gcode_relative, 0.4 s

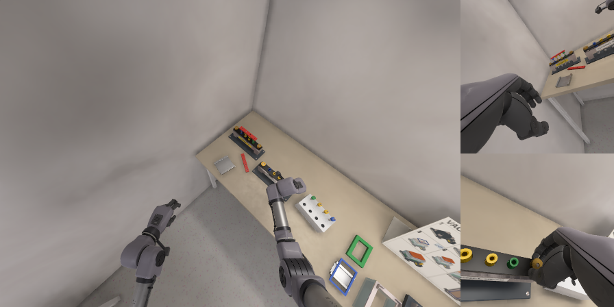R 468 -345 105, 1 1 -100, 36 -93 -1, 18, tips 16 33 123, 22 65 125, 5 68 124, -12 41 57, -27 39 52. L 325 256 208, 33 -9 -94, -91 24 -34, 38, tips 15 -20 125, 23 -73 125, 5 -73 125, -11 -40 66, -27 -37 59. Base. Head 0 62. Camera 225 0 968, 47 0 -88, 0 -100 0

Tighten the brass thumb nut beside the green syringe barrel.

T1 G91 G1 X0.4 Y-1.8 Z0.1 A-0.1 B-0.1 C-43.9 S3.4
T1 M100 (thumb) -1.0 0.7 0.0
T1 M100 (ring) -0.1 0.9 -0.6
T2 G91 G1 X0.0 Y0.0 Z0.0 A0.0 B0.0 C0.0 S37.8
